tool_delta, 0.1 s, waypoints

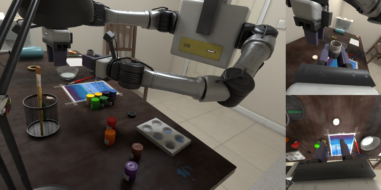R -259 208 612, 0 100 -1, -69 0 72, 37. L -155 196 626, -85 0 52, 52 0 85, 26. Base. Camera 363, 6 43 90, 99 -15 0

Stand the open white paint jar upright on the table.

R463471436500500498500 L500500500500500500474 B500500500
